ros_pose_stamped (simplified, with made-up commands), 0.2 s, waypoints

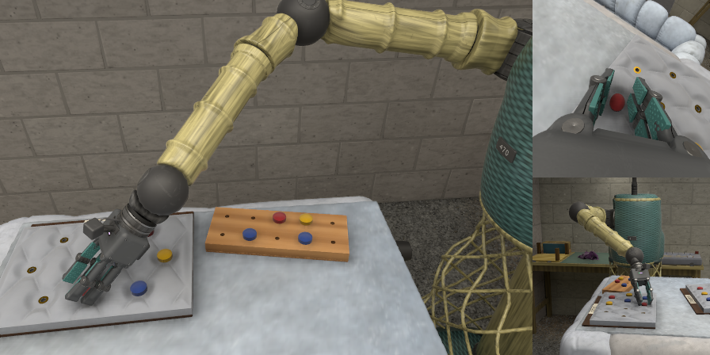R 1032 150 63, 69 27 -67, 36 -93 -1, 34. Camera 750 689 681, -7 -80 -60, -100 9 0
pose: {position: {x: 1.0321, y: 0.1496, z: 0.0629}, orientation: {x: -0.899, y: -0.166, z: -0.398, w: 0.078}}
gripper: {position: 0.0343}

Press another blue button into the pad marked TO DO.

pose: {position: {x: 1.0320, y: 0.1491, z: 0.0628}, orientation: {x: -0.897, y: -0.172, z: -0.400, w: 0.076}}
